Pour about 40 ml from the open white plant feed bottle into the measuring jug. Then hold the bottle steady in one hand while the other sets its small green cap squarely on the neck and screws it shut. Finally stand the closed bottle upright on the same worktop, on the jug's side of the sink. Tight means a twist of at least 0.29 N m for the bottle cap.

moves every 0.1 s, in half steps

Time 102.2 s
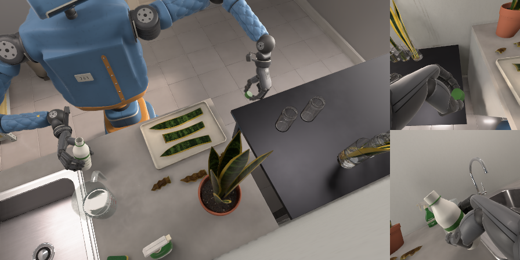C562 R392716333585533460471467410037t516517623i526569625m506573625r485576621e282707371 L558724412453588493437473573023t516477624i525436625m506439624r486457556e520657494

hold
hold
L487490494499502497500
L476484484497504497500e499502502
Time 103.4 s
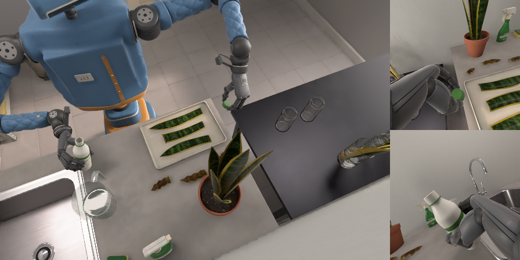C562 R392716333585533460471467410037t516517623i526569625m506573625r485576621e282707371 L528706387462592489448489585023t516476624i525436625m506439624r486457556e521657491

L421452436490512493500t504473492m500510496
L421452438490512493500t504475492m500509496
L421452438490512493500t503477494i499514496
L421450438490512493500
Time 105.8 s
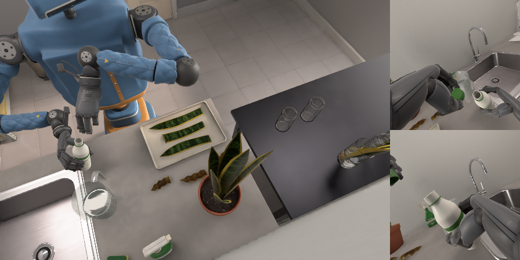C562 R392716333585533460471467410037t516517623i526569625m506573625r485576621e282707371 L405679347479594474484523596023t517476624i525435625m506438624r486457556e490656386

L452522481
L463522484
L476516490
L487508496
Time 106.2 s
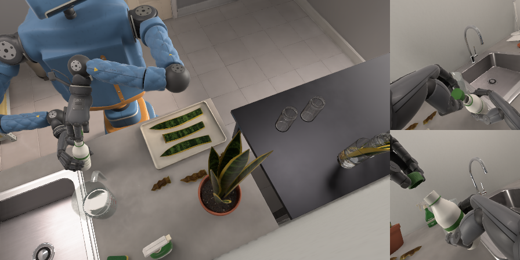C562 R392716333585533460471467410037t516517623i526569625m506573625r485576621e282707371 L398683343479594474484523596023t516476624i525435625m506438624r486457556e482658382

L494502498e494496498
hold
hold
hold
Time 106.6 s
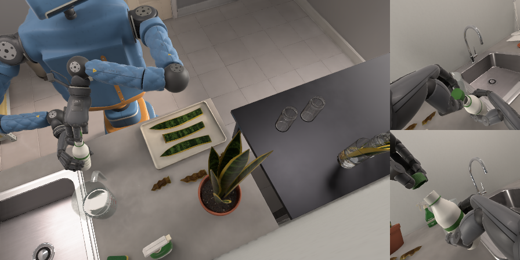C562 R392716333585533460471467410037t516517623i526569625m506573625r485576621e282707371 L397684342478594474484523596023t516476624i525435625m506438624r486457556e481658381

hold
L503498505
L505498506
hold
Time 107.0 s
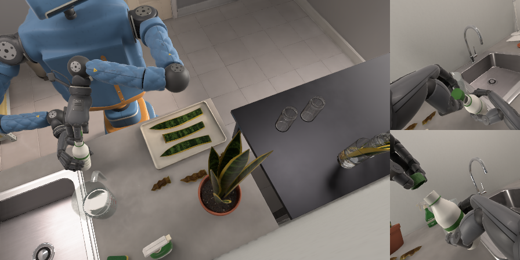C562 R392716333585533460471467410037t516517623i526569625m506573625r485576621e282707371 L398684343478594474484523596023t516476624i525435625m506438624r486457556e482658382

L503498503
hold
hold
L499502502
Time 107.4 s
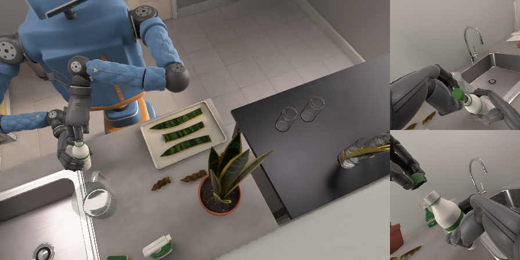C562 R392716333585533460471467410037t516517623i526569625m506573625r485576621e282707371 L398684343478594474484523596023t516476624i525435625m506438624r486457556e482658382

L497508501
L498512499
L496512499
L496512499498498499500
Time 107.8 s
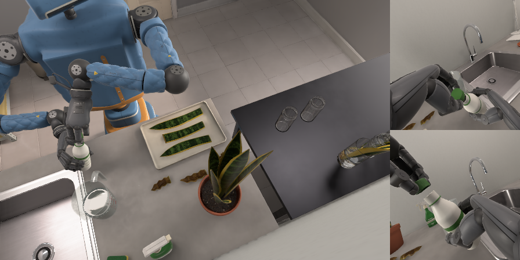C562 R392716333585533460471467410037t516517623i526569625m506573625r485576621e282707371 L397687342478594473484523596023t516476624i525435625m506438624r486457556e481660381

L497510501
L499504502
hold
hold
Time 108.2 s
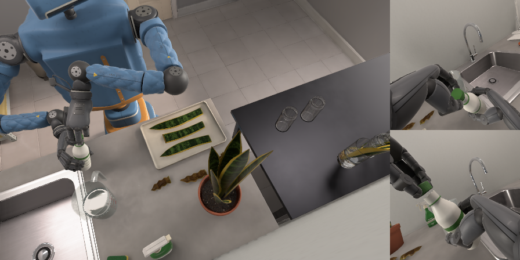C562 R392716333585533460471467410037t516517623i526569625m506573625r485576621e282707371 L397688342479594473483524596023t516476624i525435625m506438624r486457556e480660381

L501498503
L500502500
L500506500
L498508499
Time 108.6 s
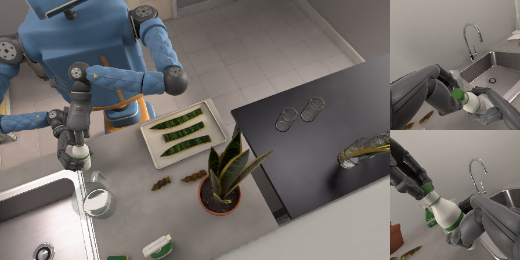C562 R392716333585533460471467410037t516517623i526569625m506573625r485576621e282707371 L396689341479594473483524596023t516476624i525435625m506438624r486457556e480661381

L498510499499502502500
L499510497
L501512498500500500500t504475493i499515495m500509496
L498512499t504472491i499517494m500511495
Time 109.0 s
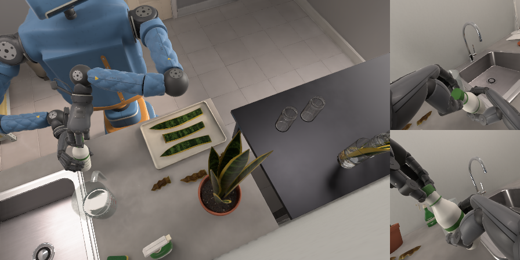C562 R392717332585534460470467410037t515517623i526569625m506573625r485576621e282707371 L396691341478594473484524596023t516476623i525435625m506438624r486457556e480663381

L498512499t505469489i499518493m500512494
Lt505468488i498519493m500513494
hold
Lt505468489
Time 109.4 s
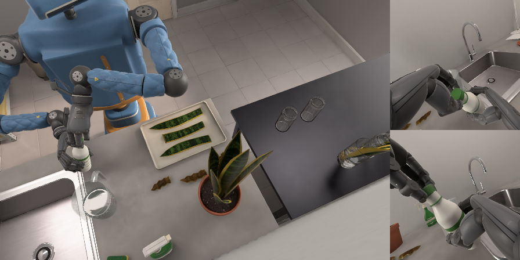C562 R392717332585534460470467410037t515517623i525569625m506573625r485577621e282707371 L395692340478594473484524596022t516476623i525436625m506439624r486457556e480663381

hold
hold
L500506500495518494500
L500506500490542486500e538496518
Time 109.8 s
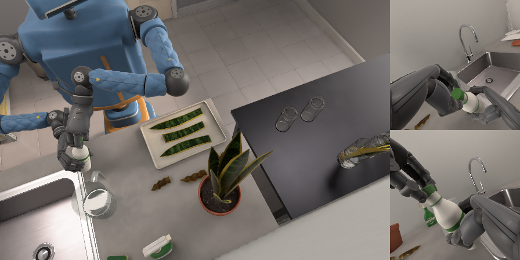C562 R392717332585534460470467410037t514517623i525568625m506573625r485577621e282707371 L395692340478594474494526596022t516476623i525436625m506439624r486457556e482663381

L502506501483566480500
L502506501480584475500
L502502501479588475500e562486538
L499500502480586477500
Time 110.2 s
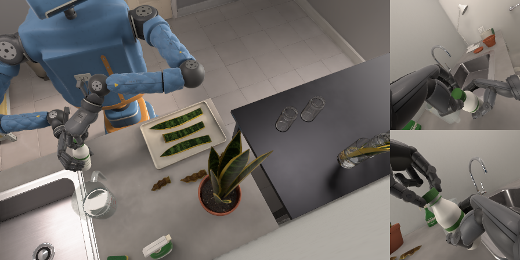C562 R392716333585533460471467410037t515517623i525568625m506572625r485576620e282707371 L395693340479594473554534577022t517476623i525436625m506440624r486457556e494661388

Rt505530493m500491498r500496499 L499502502483574480500e530456524
L501502503486558483500
L501500503488550486500m500511495
L499500502490550486500
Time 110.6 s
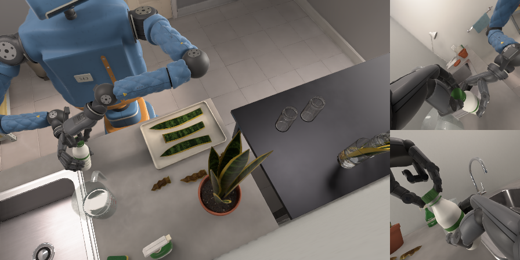C562 R392716333585533460471467410037t516517623i525568625m506572625r485576620e282708371 L395692340478594473585532543022t517476623i525436625m506439624r486457556e498652392

L502502501490548486500
L502502501488546486500
L499502502488548486500e485554481
L499502504490550486500e482578478
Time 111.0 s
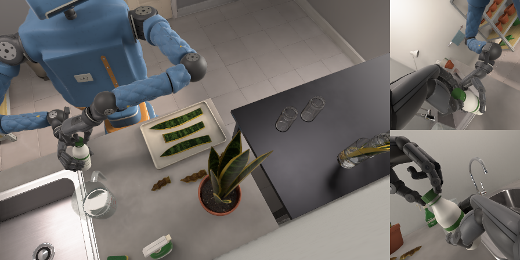C562 R392716332585533460470467410037t516517623i525568625m506572625r485576620e282708371 L394692340478594473597525508022t517476623i525435625m506439624r486457556e496655390

L501504504486558483500
L501504504484570478500
L499504504480582475500
L499504504479590473500
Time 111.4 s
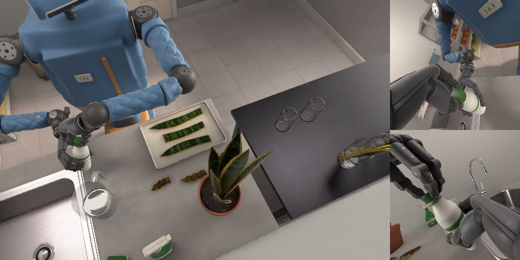C562 R392716332585533459470467410037t516517623i525568625m506572625r485576620e282708371 L394693341478594473588508454022t517476623i525435625m506439624r486457556e487663384

L501504504477594472500
L503502505477596472500e411472468
L503502505478596470500t503468489m500511496
L503504505478594470500e412458481
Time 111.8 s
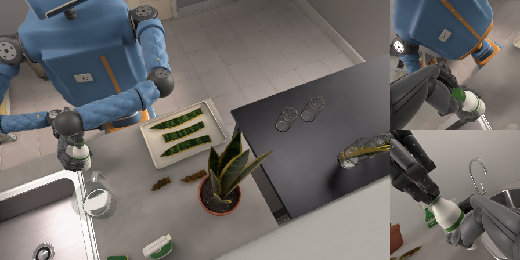C562 R392716332585533459470466411036t516517623i525568625m506572625r485576620e282707371 L394693341477594473536483408022t517476623i525436625m506439624r486457556e469659377

L503504503479586473500e427442492
L504502501484568478500e449440503
Re500496500 L504500501488544486500e465458504
L504502501494520494500
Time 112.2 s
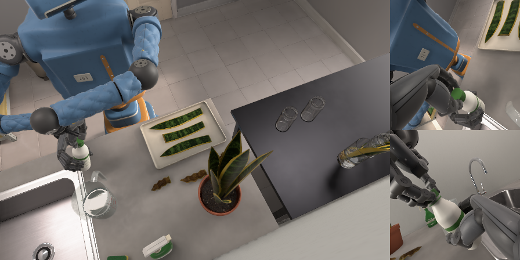C562 R392716332585533459470466411036t516517623i525568625m506572625r485576620e282707371 L394693341478594473492471405022t516476623i525436625m506439624r486457556e458647377

L504504501499506497500
hold
hold
Lt502482496i499511497m500507498
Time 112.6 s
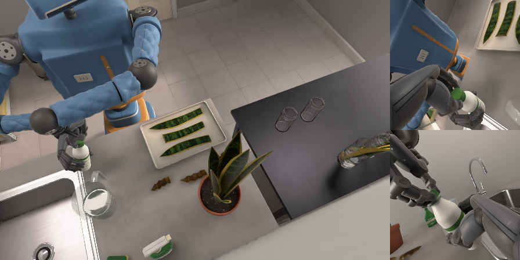C562 R392716332585533459470467411036t516517623i525568625m506572625r485576620e282707371 L394693341478594474491471405022t516476623i525436625m506439624r486457556e457647377

Lt500498500i500501500m500501500
Rt506530492i499484495m500491497r500497500 Lt500501500i500499500m500499500
Lt500501500i500498500m500498500
Lt500501500i500498500m500498500
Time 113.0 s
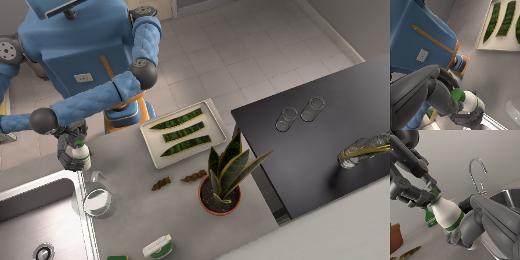C562 R392716332585533460471467410036t517518623i525568624m506572625r485576620e282707371 L394693341478594474491471405027t516479624i525433625m506437624r486457556e457647377

Lt500502500i500498500m500497500
Lt501506500i501492500m500488500r500501503
Lt501508500i501491500m500484500r500502506
Lt501505500m500489500r500503507
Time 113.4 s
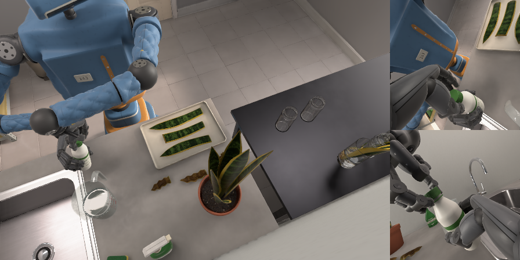C562 R392716333585533460471467410036t518518623i525569624m506572625r485575620e282707371 L394694341478594474491471405044t516485624i526425625m506424624r487459561e457647377

Lt500499500m500497500r500501506
Rt502529493i499483496r500496500 Lt500497500r500500504
hold
L503496505501492503500m500501500
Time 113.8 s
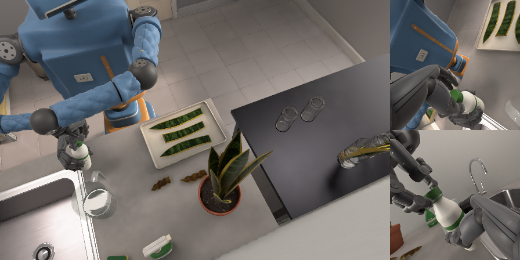C562 R392716333585533460471467410036t518518623i525569625m506572625r485575621e282707371 L394694341478594474491471405043t517483624i526424625m506423624r487460566e457647377

L503496505506472508500r500500501
L503498503510450516500e537510501
L501498503516426522500
L503496503521412525500
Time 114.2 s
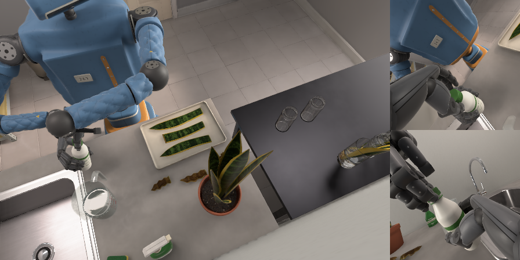C562 R392716333585533460471467410036t518518623i525568625m506572625r485575621e282708371 L395694341479594473536482409043t517483624i526424625m506424624r487460567e465650377

L503496503523408528500e584520520
L501498504521406527500
L501496504521406527500
L501496504521408527500e578496539
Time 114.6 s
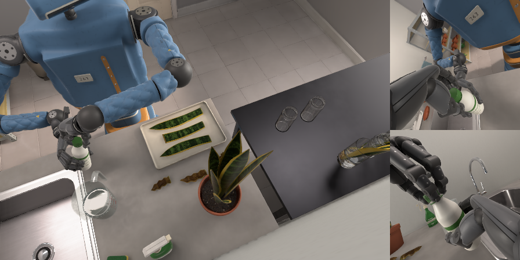C562 R392716333585533460471467410036t518518623i525568625m506572625r485575621e282708371 L395694341479594473589507454043t517483624i526424625m506424624r487460567e484653383

L501496503521412527500
Rt501530492i499483495r500496499 L501496503518420524500
L501496504515438519500e524442530
L499496504510452516500e496414526
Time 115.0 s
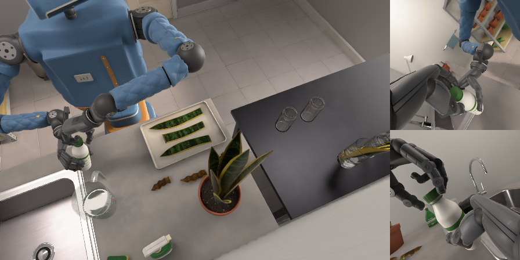C562 R392716333585533460471467410036t516518623i525568624m506572625r485576621e282707371 L395693341478594473597524508043t517483624i526424625m506424624r487460567e494644391

L497496501509456513500
L497498503510458514500e445380529
L496496505510460514500
L498496506509462511500e376368543
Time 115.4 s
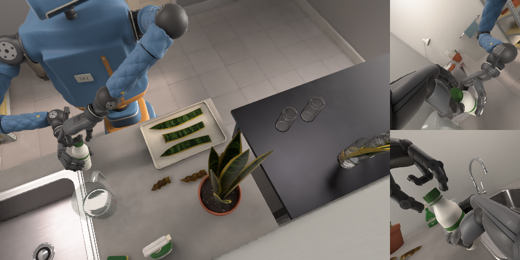C562 R392716333585533460471467410036t516518623i525568624m506572625r485576621e282708371 L394693341478594474587531538043t517483624i526424625m506424624r487460567e481616398

L501496503510462509500
L505496497509460511500
L505496497507460511500
L502498501507458511500e419468525
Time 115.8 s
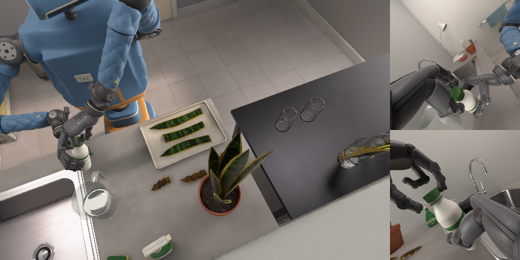C562 R392716332585533460471467410036t516518623i525568624m506572625r485576621e282708371 L395693341478594473569534564043t517483624i526424625m506424624r487460567e458600407

L499496502509458511500e437480520
L501498503506472508500
hold
L501498503500498500500
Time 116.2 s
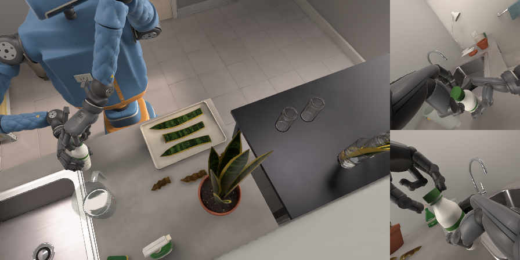C562 R392716333585533460471467410036t516518623i525568624m506572625r485576621e282708371 L395693341478594473555535576043t517483624i526424625m506424624r487460567e448597410

Lt500498500i500503500m500502500
L501496504t500495500i499506500m500505500
Li499506499
Lt500495500i499507499m500504500
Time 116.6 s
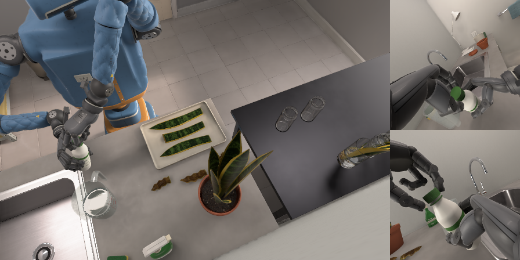C562 R392716333585533460471467410036t516518623i525568624m506572625r485576621e282708371 L395693341478594473555535576033t517479624i526429625m506428624r487460567e448597410

Rt504530493r500496499 Lt500496500i499506500m500504500
Lt500496500i500499500m500504500
Lt500496500m500504500
Lt500501500m500504500
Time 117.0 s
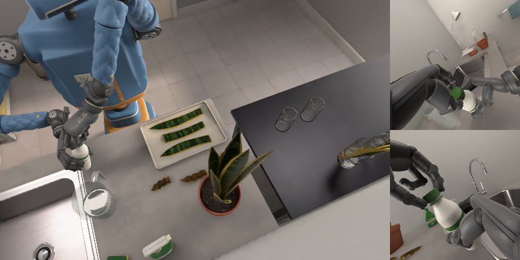C562 R392716333585533460471467410036t516518623i525568624m506572625r485576620e282708371 L395693341478594473555535576027t517475624i526429625m506433624r487460567e448597410

Lm500504500
Lt500496499i500501500m500501500
Lt501487497i500505499m500504498r500500498
Lt502483496i499507498m500506497r500500497
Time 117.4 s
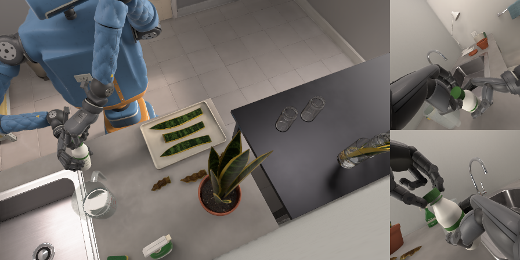C562 R392716333585533460471467410036t516518623i525568624m506572625r485576620e282708371 L395693341478594473555535576024t517473623i526430624m506435624r487460565e448597410

L501498503500502500500t502485496i499508498m500507497r500500497
L501498504497518495500t502482495i499509498m500508497r500500497e555516477
L501498504491538489500t502480494i499511498m500510497r500500497
L503498503487550488500r500500497
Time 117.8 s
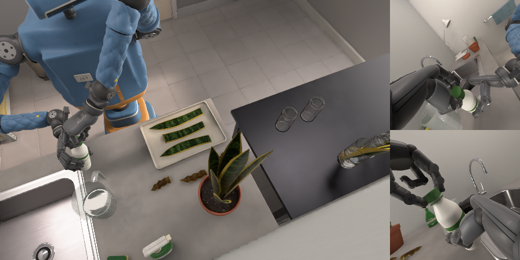C562 R392716333585533460471466411036t516518623i525568624m506572625r485576620e282707371 L394693341478594473570534562022t517472623i526430624m506435624r487460561e457600406

L503498505488554486500t502479493i499512497m500510496r500500497
L501498504488554486500m500511496
L501498504488554486500t503478493i499513497r500499497
L506498502486552485500t503476492m500512495e611660453
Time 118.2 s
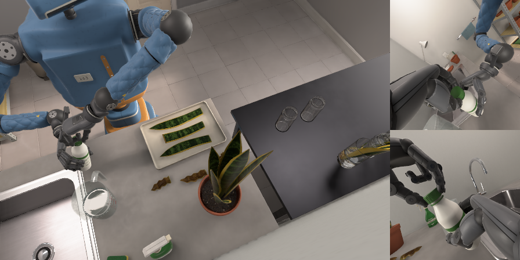C562 R392716333585533459471466411036t516518623i525567624m506572625r485576620e282707371 L394693341478594473592529526022t516472623i526430625m506435624r487459558e484621397

L509498499486550485500i499514497
L503498503488552486500t503473490i499515495m500513494r500499499
L501498504487564481500e492586464
L500500506482582476500t504473490i499516495r500499499
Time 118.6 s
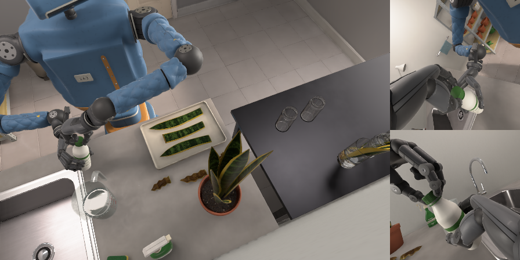C562 R392716333585533459471466411036t516517623i525567624m506571625r485576620e282708371 L395693340478594473597517480022t516471623i526431624m506436624r487458557e492645390

L500500506479592473500t504471489m500514494e440540456
L501500504477596472500
L501498504480586475500e423500466
L503500505485566481500
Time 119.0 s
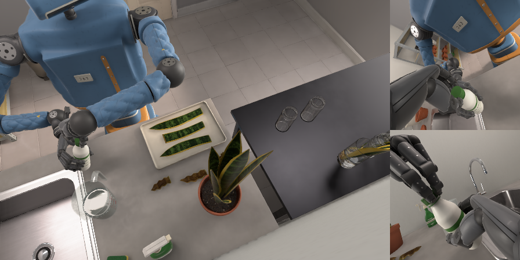C562 R392716333585533459470466411035t515517623i525567624m506571624r485576620e283708371 L395693340477594474565495425021t519472623i526430624m506437624r486457556e478651381

L505498506490540486500
Lm500511495
L503498505499504497500
Lt498470488
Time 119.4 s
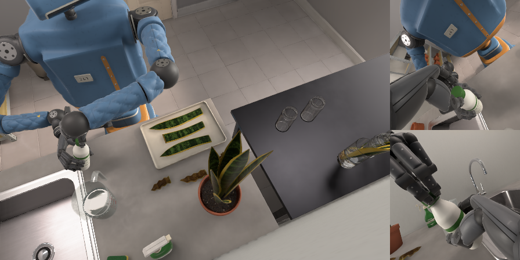C562 R392716333585533459470466411035t515518623i525567624m506571624r485576620e283708371 L395693341478594474556490418021t521472623i526430624m506438623r486457556e473650380

hold
L503498505497508497500
L503498505494520494500
Rt506530493i499485496m500493498r500496500 L503498503492528491500
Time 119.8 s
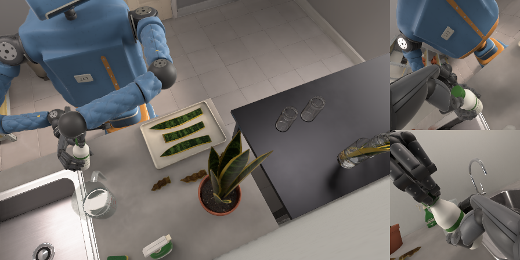C562 R392716333585533458470466411035t515517623i525567624m506571624r485576620e283708371 L395693340477594473548487413021t521471623i526430624m506439623r486457556e472650379

L503500503493532489500t496471488i499517495m500509496
L503500505494524492500e478488497
hold
hold
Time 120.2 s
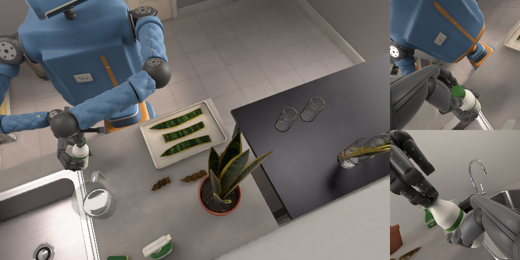C562 R392716333585533458470466411033t516520623i525567624m506570624r485575620e283708371 L395693341478594474536483408020t519471623i526430624m506439623r486457556e467648378

Rr500496499 L503500503
hold
Lt498473489m500507497
Lt498487496i500508498m500503499
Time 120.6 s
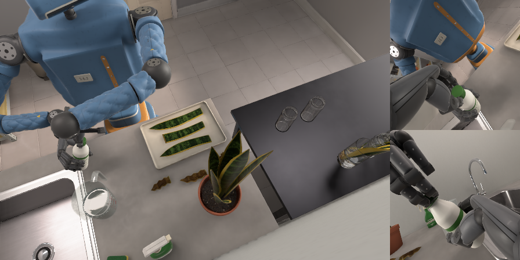C562 R392716332585533459470466411033t516520623i525567624m506570624r485575620e283708371 L395693340478594474536483408020t519471623i526430624m506439623r486457556e467648378

Lt500501500i500499500m500500501
Lm500499500
Lt500501500i500498500m500498500
Lt499501500i500498500m500497500
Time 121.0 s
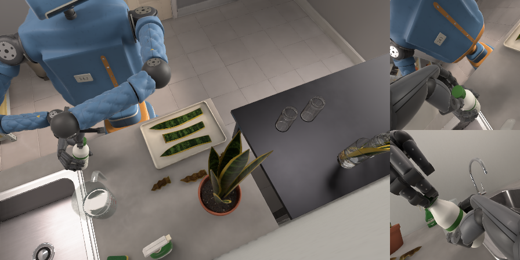C562 R392716333585533459470466411032t516520623i525567624m506570624r485575620e282708371 L395693340478594474535483408024t520474623i526428624m506439622r486457556e467648378

Lt499502499i500497500m500495500
Lt498510500i501492501m500484502r500501504
Lt498512500i501493500m500481502r500503506
Lt498509500i500496500m500488501r500503507
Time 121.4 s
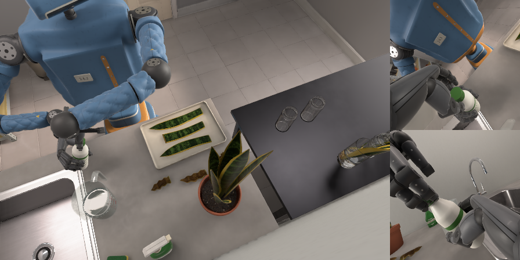C562 R392716332585533460471466411032t517521623i525567624m506570624r485575620e282707371 L395693341478594474535482408046t518484623i527420625m506422624r487460561e467648378

Lt499503500i500501499m500497500r500501506
Lt499499500i500503500
Li500502500r500499503
hold
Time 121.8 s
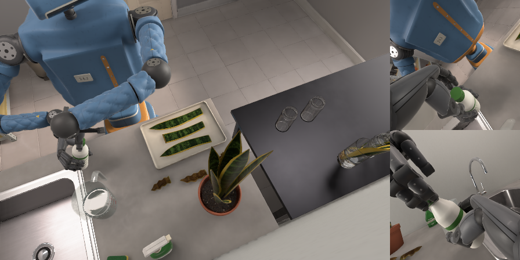C562 R392716333585533460471467410032t517521623i525567624m506570624r485575620e282707371 L395693341478594474535482408046t517484623i526422624m506422624r487460566e467648378

hold
L503490505t500504500i500496500m500496500
L506482508t500507500i501493500m500494500
L513472512500498500500
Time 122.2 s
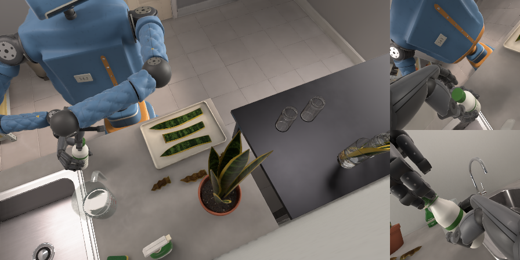C562 R392716333585533460471467410032t517521623i525567624m506570624r485575620e282707371 L396691341478594474535482408055t517489623i527417625m506417624r487460567e468647379

R503496503 L522464517500496500500
R508496507503498499500 L540458525502490501500
R515496511505494497500 L558458530504482499500
R526496517508488494500 L575462534506474500500e577480536
